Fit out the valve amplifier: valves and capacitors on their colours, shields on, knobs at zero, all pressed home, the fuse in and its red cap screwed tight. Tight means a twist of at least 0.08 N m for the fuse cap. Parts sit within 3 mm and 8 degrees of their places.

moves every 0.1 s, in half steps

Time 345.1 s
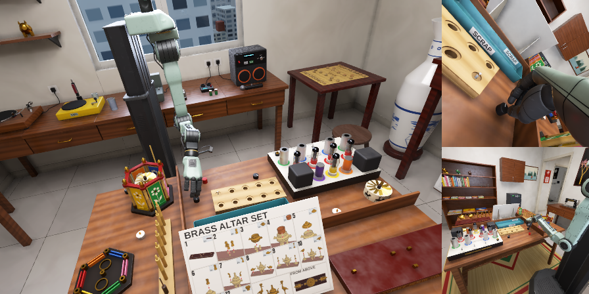C534 R450697443479594473520477405003t520545649i531567649m509567650r486548579e429671566

hold
hold
R502502499505500497500i500501500m500501500
R502502499510500493500t500496500i500504499m500504499
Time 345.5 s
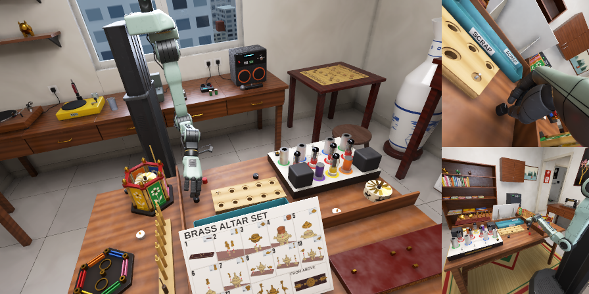C534 R450697443480595475520479404004t520545648i531567650m508567650r487548580e429671565

R502502495516500487500t500493500i500508499m500508499
R501504493522500482500t500490500i500510500m500510500
R501504493525500480500t500489500i500512500m500511500
R502502495525500482500t500488500i500511500m500511500
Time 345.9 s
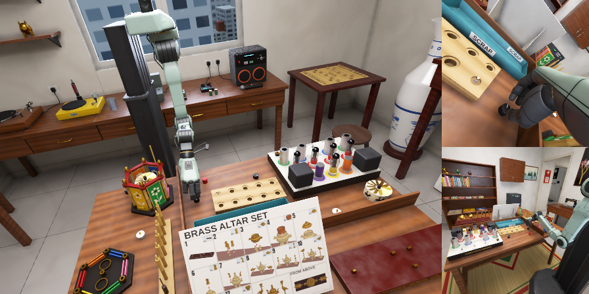C534 R451697442492599490518491402023t520535649i531577650m508578650r487548580e430670557

R502500495519500485500i500508500m500508500
R503502496513500491500
hold
hold
